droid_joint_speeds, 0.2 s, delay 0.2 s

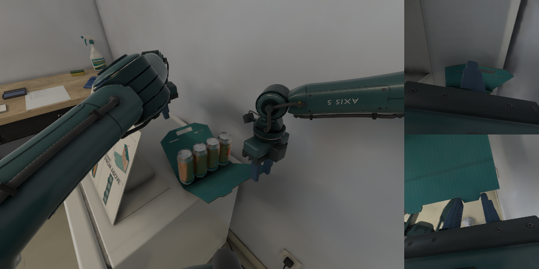R joints 112 27 -117 101 -70 77 26, 430 -115 139, -9 -7 -99, 63 -78 0, 35. L joints 104 -20 122 45 65 75 19, 657 219 163, 14 -2 -99, 62 -77 11, 0. Torso joints 414. Base. Head 7 38. Camera 115 11 505, 78 9 -61, 12 -99 0

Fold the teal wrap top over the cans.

[-0.04, -0.37, 0.17, -0.69, 0.10, 0.16, -0.25, 0.73, 0.00, 0.00, 0.00, 0.00, 0.00, 0.00, 0.00, 0.99, 0.000, 0.000, 0.000, 0.00, 0.00, 0.00]
